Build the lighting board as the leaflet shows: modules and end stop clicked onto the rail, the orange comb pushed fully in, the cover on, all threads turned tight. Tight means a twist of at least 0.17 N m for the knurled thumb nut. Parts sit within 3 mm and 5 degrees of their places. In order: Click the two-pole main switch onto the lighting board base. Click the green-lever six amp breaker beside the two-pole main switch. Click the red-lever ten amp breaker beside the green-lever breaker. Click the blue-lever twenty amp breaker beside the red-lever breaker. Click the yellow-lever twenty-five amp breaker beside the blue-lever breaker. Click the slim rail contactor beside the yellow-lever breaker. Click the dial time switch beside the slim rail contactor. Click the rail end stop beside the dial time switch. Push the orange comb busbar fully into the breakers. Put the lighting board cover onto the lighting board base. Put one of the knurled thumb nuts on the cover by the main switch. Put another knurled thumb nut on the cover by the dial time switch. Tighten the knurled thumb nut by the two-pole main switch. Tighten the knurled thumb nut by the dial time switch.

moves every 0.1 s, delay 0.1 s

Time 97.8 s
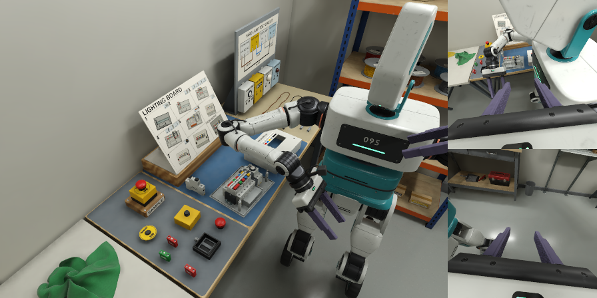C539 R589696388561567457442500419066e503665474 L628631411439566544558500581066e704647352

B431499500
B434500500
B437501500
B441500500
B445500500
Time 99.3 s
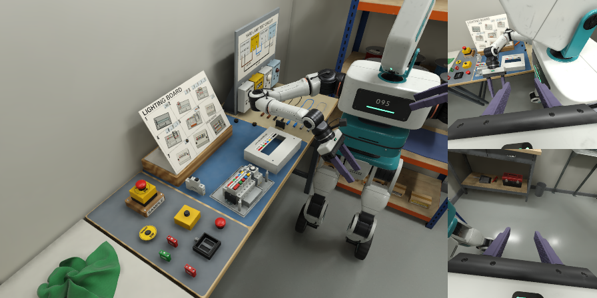C539 R620696444560567456441500419066e537665533 L660631467439566545559500581066e738647410

B499500467
B499500459
B500500452
B500500446
R499500501 L499500500 B500500440
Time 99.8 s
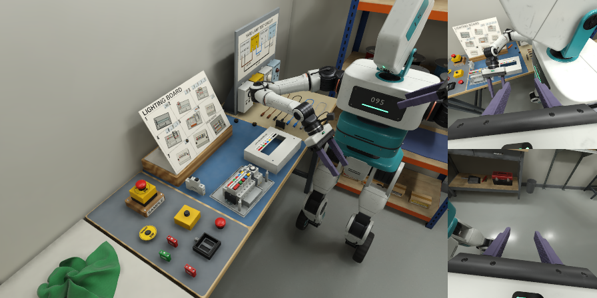C539 R607696454552567446428500431066e541665557 L650631469448566555572500569066e716647400

B500500434
B500500429
B500500425
B500500422
B500500420
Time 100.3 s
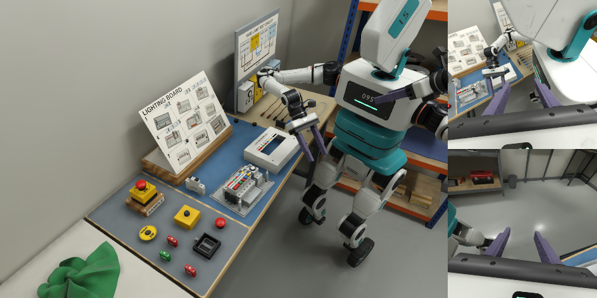C539 R590696474535567434412500453066e554665591 L635631477465566567588500547066e680647393

B500500419
B500500419
B500500419
B500500421
B500500423
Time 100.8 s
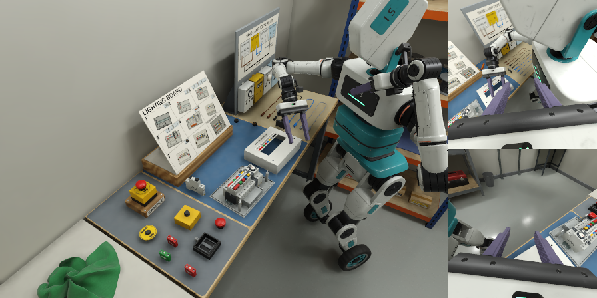C539 R579696499516567427402500479066e574665618 L623631489485566574598500521066e647647394

B500500427
B500500431
B500500436
B500500442
B500500448
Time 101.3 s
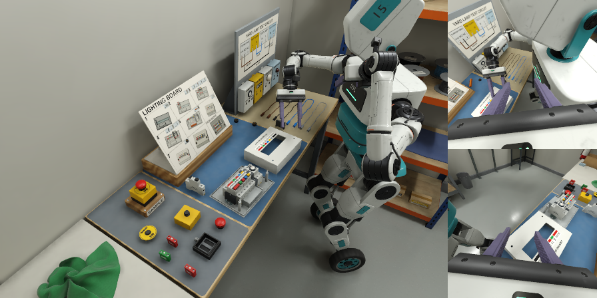C539 R575696524496567426400500505066e602665641 L615631503505566575600500494066e612647406

R500500499 B500500455
B500500463
B500500472
B500500480
B500500488
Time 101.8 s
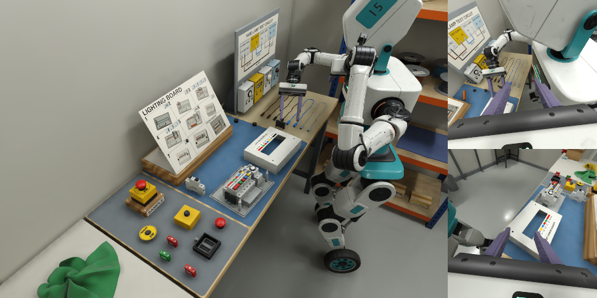C539 R575696538485567427402500520066e623665651 L612631512516566574598500479066e592647418

R500500499 L500500499
hold
hold
hold
R497494506502502502500 L495509506499502500503
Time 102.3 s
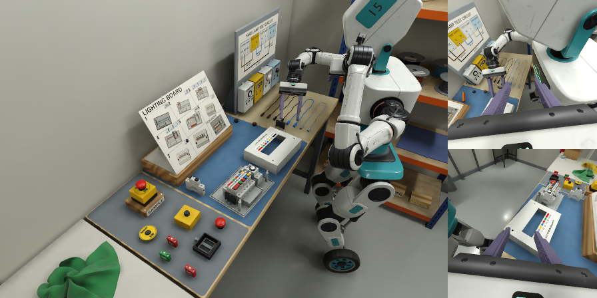C539 R575696539484567427402500521066e624665651 L612631512516566574598500479066e591647418

R493486513505505503500 L489520513499503501500
R490480520508508505500 L484529519499505501500
R488475525510510506500 L480535523498506501500
R486472528511510507500 L478539525497507501503
R486471529512510507500 L477541526497507501500
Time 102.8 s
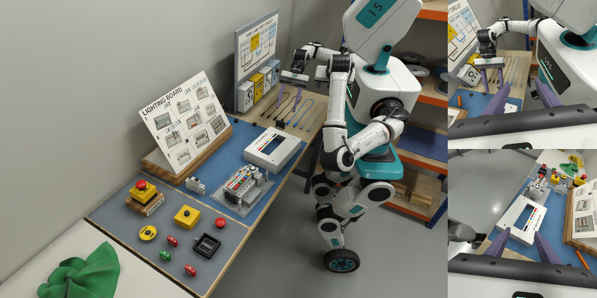C539 R571686548470573439406488533066e625658653 L604645521522568570595500470069e588654423

R486471529512511507500 L477541526498507502500
R486470529512511507500 L477541526498507502500
R486470529512511508500 L477541526498506502500
R487470529512511508500 L477541526497506502500
R487470529512511507500 L477540526497507502500
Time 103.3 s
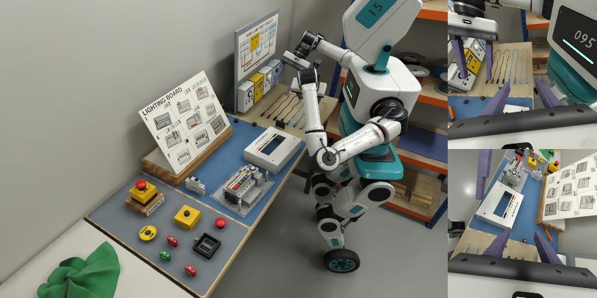C539 R563669565449578465418466546066e624646653 L592667535530571563590501457069e582666435

R487469530512511507500 L476540526498507502500
R487471528511510507500 L476541526498506502500
R489474525510509506500e499482496 L476541526497506502500
R492480520508507505500e500484496 L476540526497506502500
R494486513505505503500 L476540526498506502500
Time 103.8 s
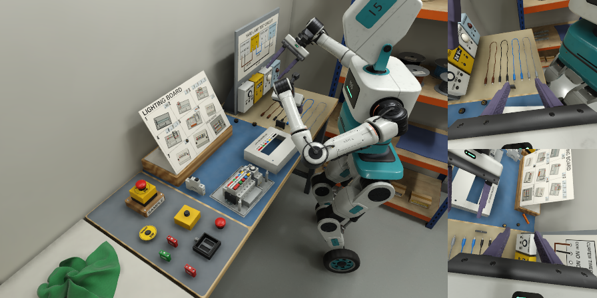C539 R557654579435576492432447551066e622635650 L579690550536575555583500445069e579674449

R497493506503503502500 L477538525498506502500
R499498502501501501500 L479535522498506501500
L483526517499504501500
L488518512499502502500
L493509506
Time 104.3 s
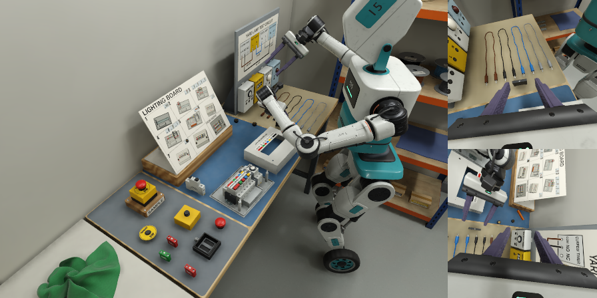C539 R555651582433574497435444552066e622632649 L569709561541578547576499435069e578677467

L497502503500500501500
hold
hold
hold
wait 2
L502508503500498500500
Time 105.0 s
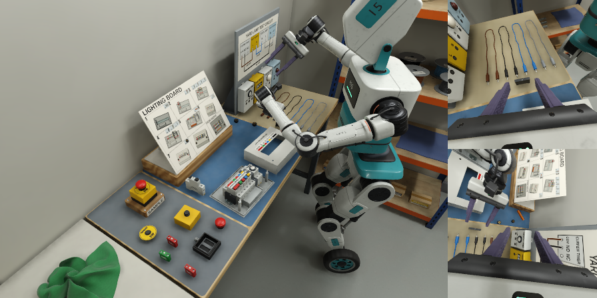C539 R556651582433574497435444551066e622632649 L568709562540578547576500435069e578677468

L504517506500496500500
L506523507
L506525507500498500500
L505522507
L504517505
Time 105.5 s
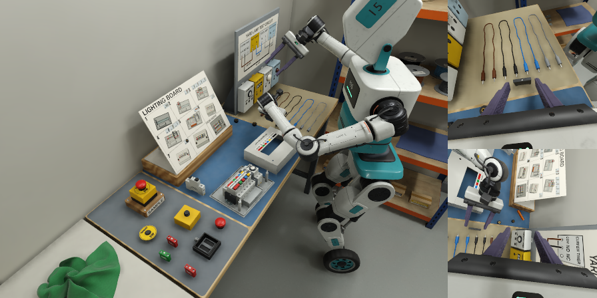C539 R556651582433574497435444551066e622632649 L570720565538579549579500439069e580681468

L502509502
hold
hold
L499500500500500500460
L499500500500500500460
L500499500500500500460
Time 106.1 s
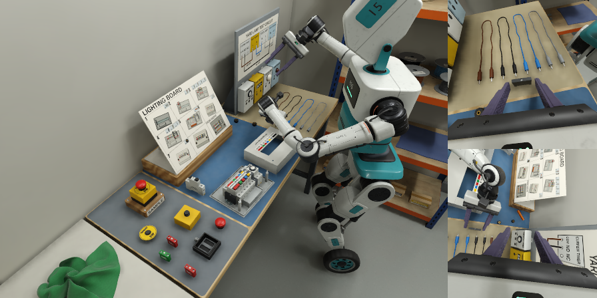C539 R556651582433574497435444551066e622632649 L571723566538578549579500439069e581684468

hold
L500500500
hold
L500500500500500500460
L500500500500500500490
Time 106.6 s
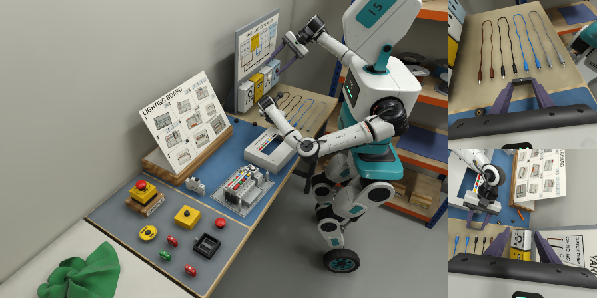C539 R556651582433574497435444551066e622632649 L571723566538578549579500439051e580684468

L500500500500500500490
L500500500500500500490
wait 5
L500490500
L500480500
L500477500
L500481500499498498500
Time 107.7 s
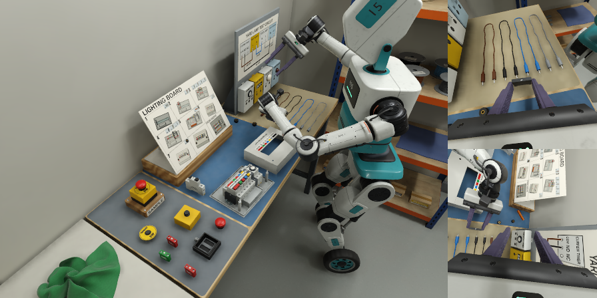C539 R556651582433574497435444551066e622632649 L571716566538579549579500439051e579681468

L500489501492484489500
L500496500485469480500
L501500500482462476500
L500500500481461475500
L500500500481461475500
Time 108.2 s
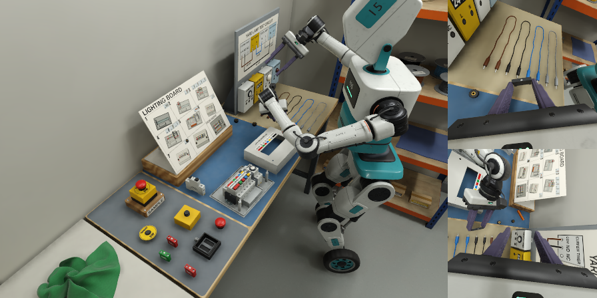C539 R556651582433574497435444551066e622632649 L571713566538578549591460492051e578678468

L500500500481461475500
L500500500480461475500
L500500500480460475500
L500500500481460476500e500501499
L500500500481461475500
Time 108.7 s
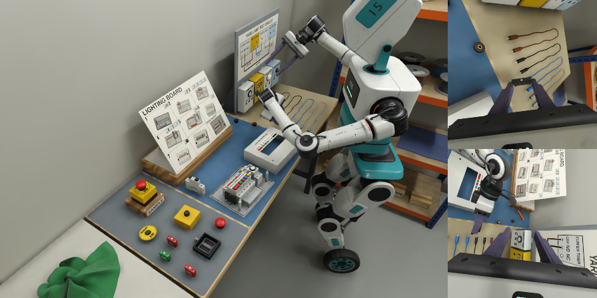C539 R556651582433574497435444551066e622632649 L571713566538578550542438566051e578678467

L500500500481461475500
L500500500480461475500
L500500500480461475500
L499498499482463477500
L497490493486476488500
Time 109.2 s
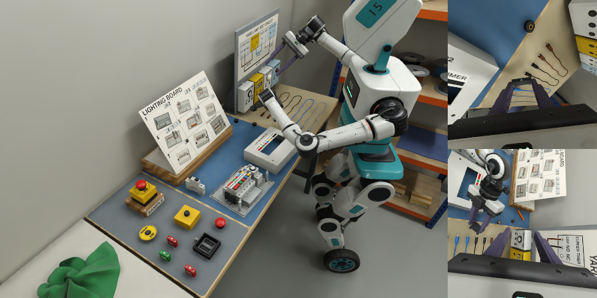C539 R556651582433574497435444551066e622632649 L571713566538578550459466585051e577676467

L494480486490490499500
L491469480490495505500
L489462474488496506500
L487457471486496507500
L487456471486495508500
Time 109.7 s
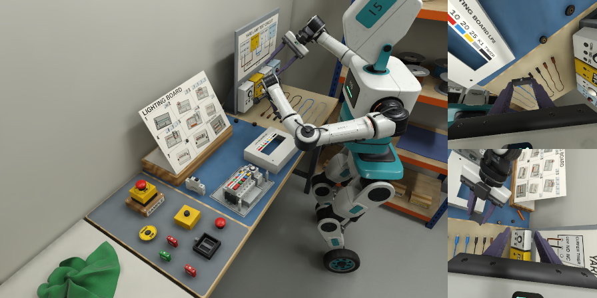C539 R556651582433574497435444551066e622632649 L566698556528588538449480583051e575665464

L486457469486495508500
L485459466485495508500e501453498
L483465460485495509500e506445488
L481472455485494510500e511444482
L478482450486494510500e514452478
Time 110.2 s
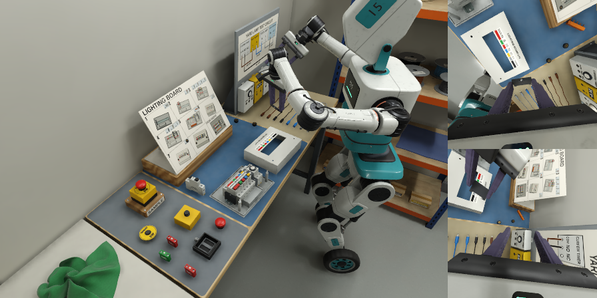C539 R556651582433574497435444552066e622633649 L557675534507599512441495581051e576633459

R500500500 L477491447486495509500e515462477
L477501446487495510500e512477477
L477510448487494511500
L478521451486494512500
L480529456486494512500
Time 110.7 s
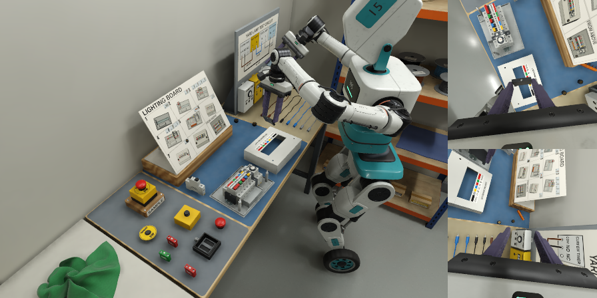C539 R556651582433574497435444551066e622633649 L545678506487598487433502574051e582623446

L483537462488494512500
L486542467489494511500
L487544470489495511500
L487544472489495511500
L488542473489495511500
